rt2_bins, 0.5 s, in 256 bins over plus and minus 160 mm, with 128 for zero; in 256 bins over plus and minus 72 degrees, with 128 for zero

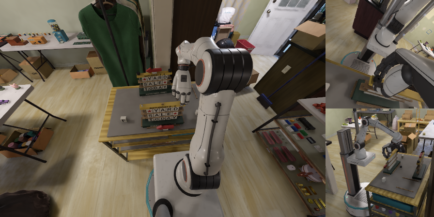R 479 -38 252, 0 -1 -100, -98 19 0, 20, tips 21 45 176, 34 85 178, 9 87 178, -14 60 80, -31 60 72. Base. Head -6 53. Camera 16 148 798, 60 -6 -80, -11 -99 0

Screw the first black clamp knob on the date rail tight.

0 129 128 128 128 128 99 245 129 128 128 128 128 128 128 128 128 128 128 128 128 128 128 128 128 128 128 128
